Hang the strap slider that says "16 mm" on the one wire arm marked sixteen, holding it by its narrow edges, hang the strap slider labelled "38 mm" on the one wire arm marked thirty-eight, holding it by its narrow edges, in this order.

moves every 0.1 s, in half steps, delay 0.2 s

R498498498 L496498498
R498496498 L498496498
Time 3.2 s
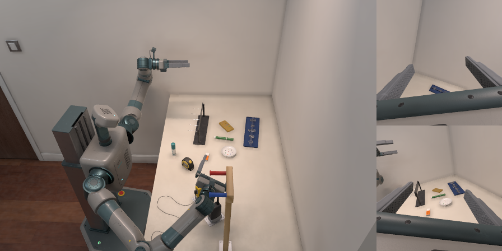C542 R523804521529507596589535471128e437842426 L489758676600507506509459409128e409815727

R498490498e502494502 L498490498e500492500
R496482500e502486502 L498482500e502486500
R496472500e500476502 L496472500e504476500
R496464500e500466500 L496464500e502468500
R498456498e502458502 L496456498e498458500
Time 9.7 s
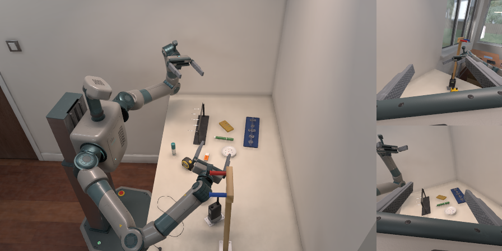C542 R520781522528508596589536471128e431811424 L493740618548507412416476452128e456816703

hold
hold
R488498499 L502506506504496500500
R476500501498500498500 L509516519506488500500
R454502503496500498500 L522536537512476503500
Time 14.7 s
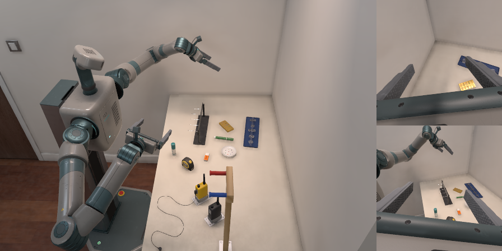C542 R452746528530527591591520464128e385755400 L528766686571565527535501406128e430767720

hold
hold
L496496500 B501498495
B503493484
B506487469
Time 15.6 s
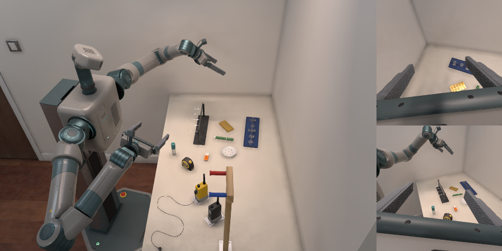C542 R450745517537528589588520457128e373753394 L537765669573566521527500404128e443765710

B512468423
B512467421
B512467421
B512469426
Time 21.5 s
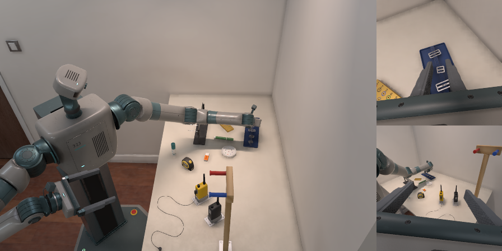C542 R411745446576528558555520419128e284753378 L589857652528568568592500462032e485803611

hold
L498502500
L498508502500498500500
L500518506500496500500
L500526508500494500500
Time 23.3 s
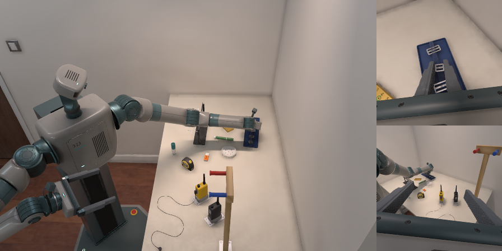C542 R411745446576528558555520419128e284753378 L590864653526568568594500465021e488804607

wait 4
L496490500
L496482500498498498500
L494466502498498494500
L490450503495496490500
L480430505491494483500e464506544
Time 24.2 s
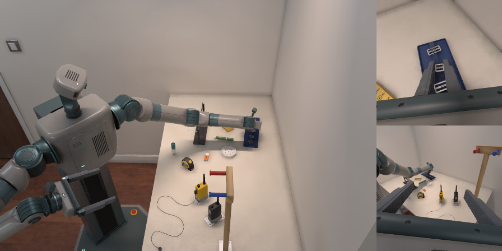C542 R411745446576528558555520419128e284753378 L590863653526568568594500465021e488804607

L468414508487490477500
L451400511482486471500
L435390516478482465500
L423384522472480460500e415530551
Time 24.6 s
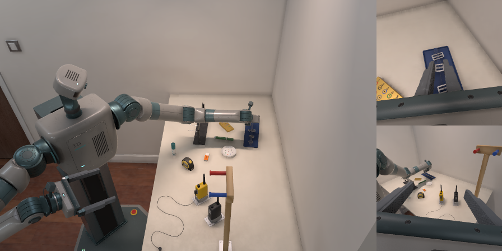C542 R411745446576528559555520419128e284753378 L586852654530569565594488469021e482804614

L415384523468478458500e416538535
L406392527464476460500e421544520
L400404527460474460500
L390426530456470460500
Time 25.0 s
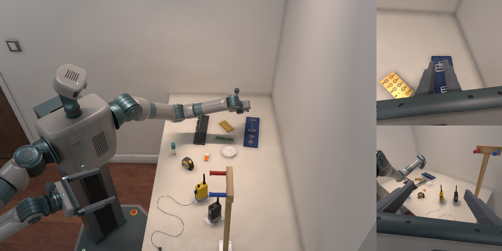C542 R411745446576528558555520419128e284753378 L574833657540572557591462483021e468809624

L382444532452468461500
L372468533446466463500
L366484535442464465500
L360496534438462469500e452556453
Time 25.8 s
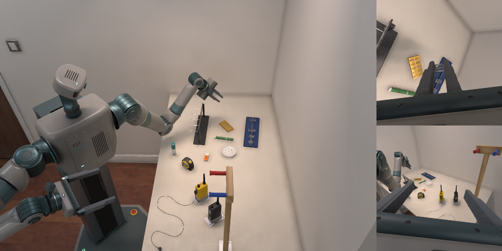C542 R411745446576528558555520419128e284753378 L533819667556577529562437547021e446827617

L362536533436462493500e381498544
L368552531438462497500e370496539
L374564529442462499500e362494531
L384576526446462503500e360490526
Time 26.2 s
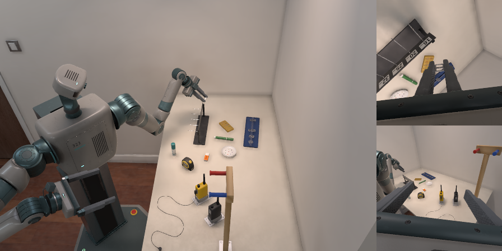C542 R411745446576527559555520419128e284753378 L510823673557581512543457579021e433829620

L397580524452466505500e365484521
L419576520460470506500e389482516
L443568515468476506500e417482512
L471554508478482505500e450486507
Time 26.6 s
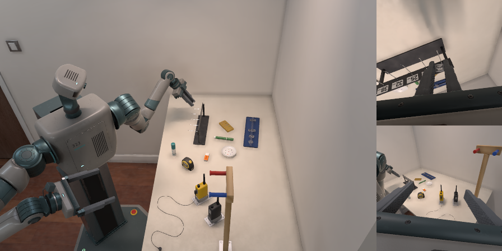C542 R411745446576527558555520419128e284753378 L491836677555584499525485596021e410827625

L492540506486488503500e474490507
L504524502492494502500e492496504
L508514500e502500502
Le504500500
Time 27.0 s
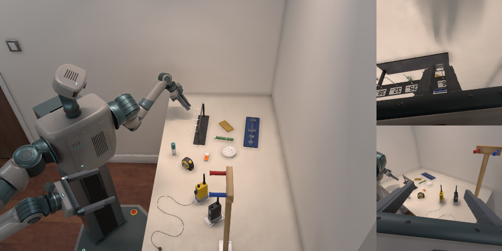C542 R411745446576527558555520419128e284753378 L486845679553585493515499599021e399825627

L504502500500498500500
hold
hold
hold
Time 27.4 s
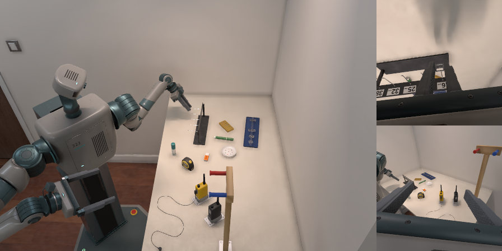C542 R411745446576527558555520419128e284753378 L487846679553585493514500599021e399824627

hold
hold
L500502500
hold
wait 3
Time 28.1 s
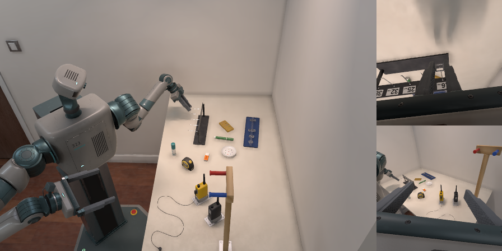C542 R411745446576527558555520419128e284753378 L487846679553585493514500599021e399825627

L502500502
L508500502
L512500503
L514500501
L512504499
L512506499
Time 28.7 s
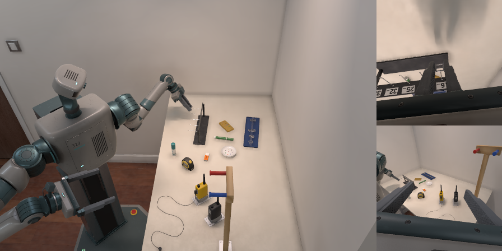C542 R411745446576527558555520419128e284753378 L488847679553585493514500599021e400825627

L512506499
L512506499
L510506499
L510506499
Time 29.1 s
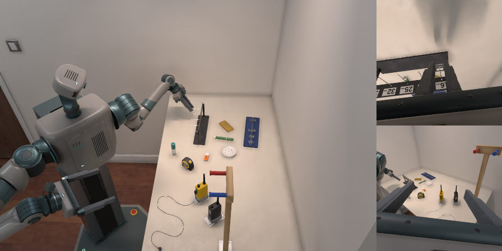C542 R411745446576527558555520419128e284753378 L491847679553584493514500599021e402825627

L508506498
L510504499
L512500499
L514498499
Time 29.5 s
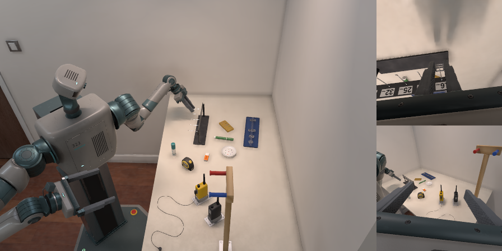C542 R411745446576527558555520419128e284753378 L492849678553585493514500599021e403825627

L514498499
L512500499
L512500499
L512500499
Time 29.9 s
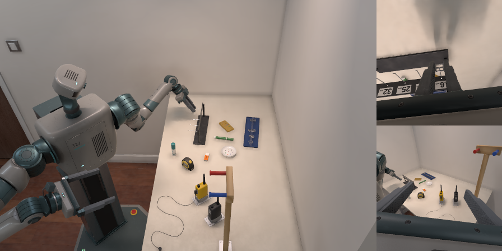C542 R411745446576527558555520419128e284753378 L495849678553585493514500599021e404825627

L514498499
L514500499
L514500499500500500513
L510500499
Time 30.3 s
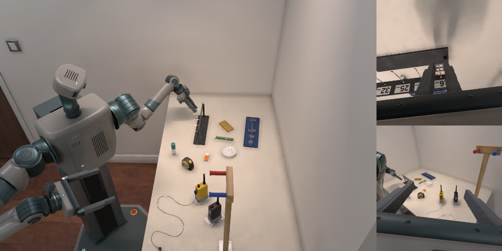C542 R411745446576527558555520419128e284753378 L497849678553585493514500599021e406825627

hold
hold
hold
hold
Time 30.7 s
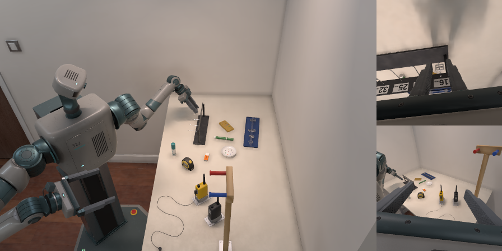C542 R411745446576527558555520419128e284753378 L499849677553585493514500599034e407825628

hold
hold
hold
hold
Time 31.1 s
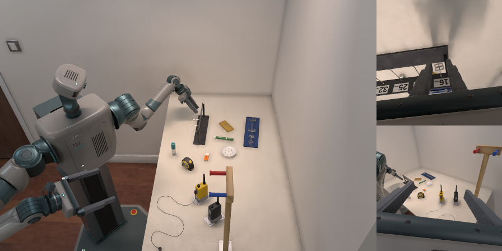C542 R411745446576527558555520419128e284753378 L499849677553585493514500599034e407825628

hold
hold
hold
L494494502
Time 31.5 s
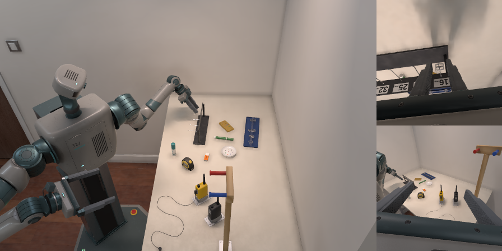C542 R411745446576527558555520419128e284753378 L499849677553585493514500599034e407825628

L488488501500502500500
L478476505502502500500
L470464504
L464450506504504498500
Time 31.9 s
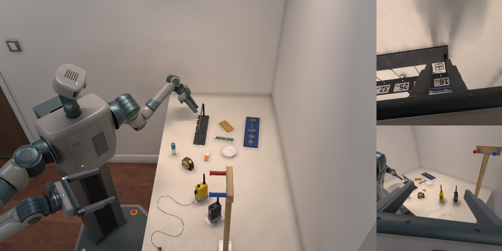C542 R411745446576527558555520419128e284753378 L498848677553585493514500599034e407825628

L464442504508506498500e475488511
L480434499516510495500e483488511
L505430490524514495500e493490510
L539428480534522494500
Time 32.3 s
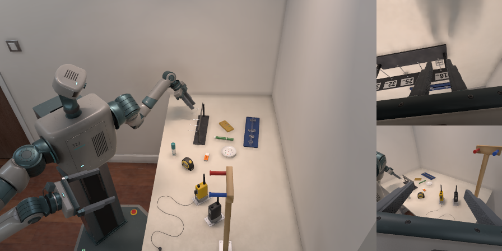C542 R411745446576527558555520419128e284753378 L492840678553584495516496599034e403823630

L572428470544528494500
L598434461554532499500
L617442456560534501520e555478529
L627454453564536507500e566472534
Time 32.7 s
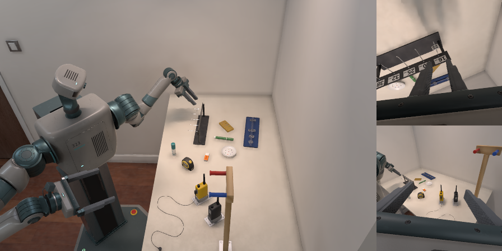C542 R411745446576527558555520419128e284753378 L499828675556583505528475593034e403821632

L633464451565536512500e578464536
L635476449567534518500e590452541
L635486449565534524500
L633492447562532529500
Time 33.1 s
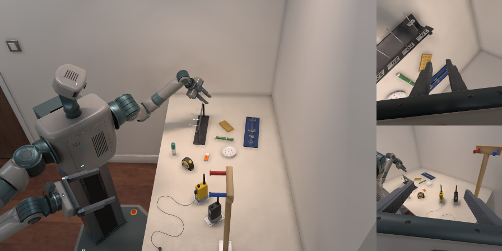C542 R411745446576527558555520419128e284753378 L520820667555580525547446570034e413816637

L633496447560532535500
L631502447558530541500
L627510449556528545500
L619526450549526549500
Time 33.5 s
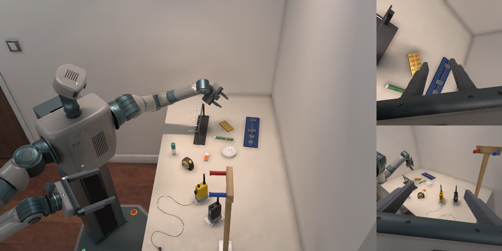C542 R411745446576527558555520419128e284753378 L544820658547577544568437537054e433804645

L609542454543524548500
L590552461534520546500
L572558468526516539500
L558560473518514535500
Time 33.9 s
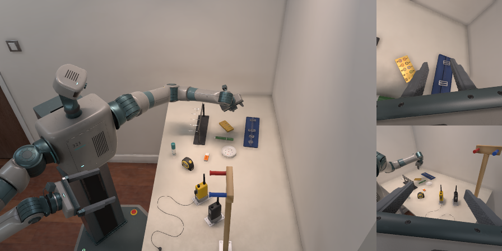C542 R411745446576528558555520419128e284753378 L564825649533572560588453508054e461786645

L545554478512512529500
L535546482509508523500
L529540486507506518500
L527538487505506518500
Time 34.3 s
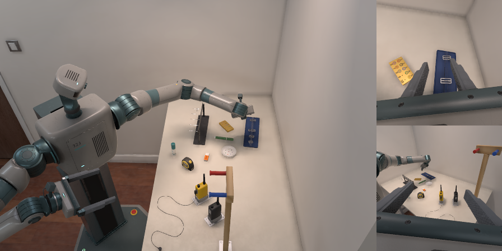C542 R411745446576528558555520419128e284753378 L575835645523570567596472496054e481775636

L527538489505506518500
L527542487505506518500e531552438
L529550486507508520500e530576422
L531554482507508522500e531584406
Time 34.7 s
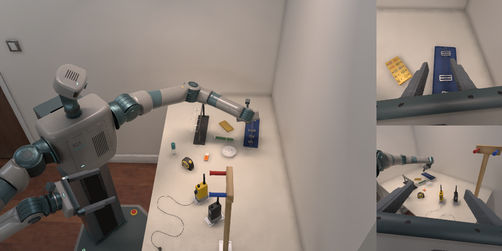C542 R411745446576528558555520419128e284752378 L579842644517569570598483493054e490774628

L525554481507508520500e531570408
L519550485505506516500e529550417
L511538491503504510500
L504526496
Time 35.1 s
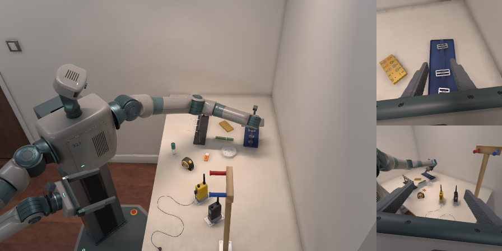C542 R411745446576528558555520419128e284753378 L585851641511569572599496489054e496786614

L498512498
L498504500
L498500500
hold
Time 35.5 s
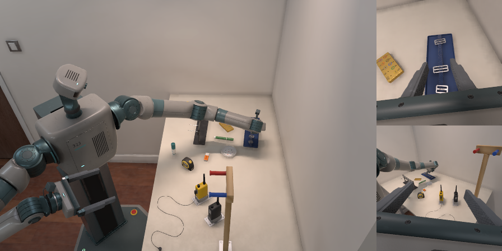C542 R411745446576528558555520419128e284752379 L586856640509568572599500488054e498790606

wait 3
L496496500
L494494500
hold
hold
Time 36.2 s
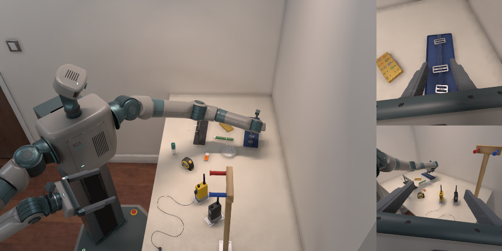C542 R411745446576528558555520419128e284752379 L586856640509568572599500487054e498790606

hold
L498502504
L498508506502500500500
L497518510
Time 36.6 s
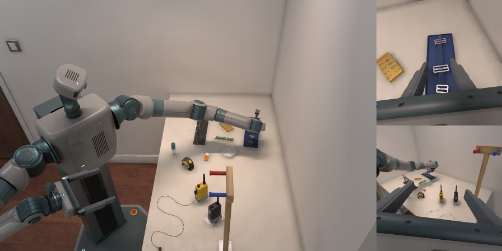C542 R411745446576528558555520419128e284752379 L586856640509568572599500487054e498790607

L499526512502502500500
L499530512
L499530510500502500500
L498522506
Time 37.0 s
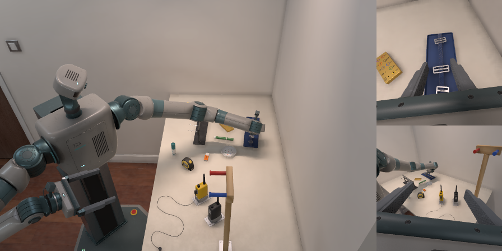C542 R411745446576528558555520419128e284752379 L586860642509568573599500487054e498791605

L498514504
hold
hold
L498498500
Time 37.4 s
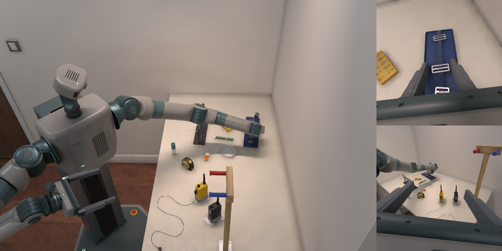C542 R411745446576528558555520419128e284752379 L586864643510568573599500487054e498793602

L498498500500500500484
hold
hold
hold
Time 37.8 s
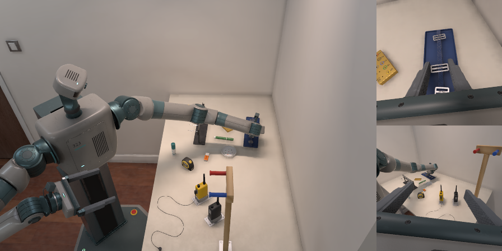C542 R411745446576528558555520419128e284752379 L586864643510568573599500487044e499793602

L496496500500500500493
L496496500500500500504
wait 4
L498490502500500498500
L498482502
L494466502498498494500
L490452499497496490500
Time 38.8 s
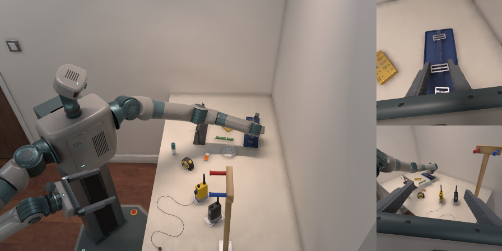C542 R411745446576528558555520419128e284752379 L586864643510568573599500487043e499793602

L480434499495494484500e472460581
L470422498493494478500
L462420498491494475500
L456426494489492475500e455446590
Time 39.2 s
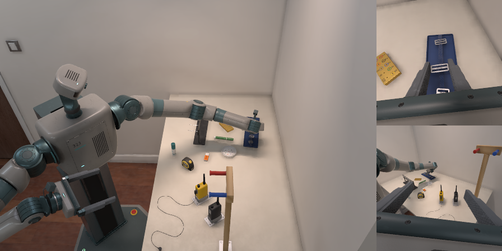C542 R411745446576528559555520419128e284752379 L585857643512568572599495488043e496790610

L456432492487492477500e452472571
L454434492487490477500e443500559
L448430495487490473500e431516558
L440422497486488469500e423526556
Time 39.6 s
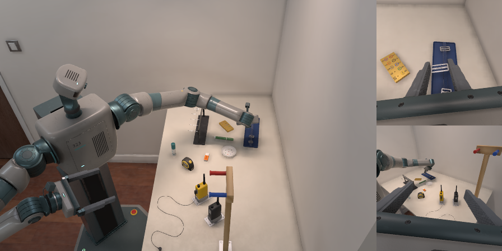C542 R411745446576527559555520419128e284753379 L579845642520570569598480492043e488780627

L430418496482486465500e413528557
L416414493476484461500e401538553
L402418491470480456500e387556544
L388428490462478454500
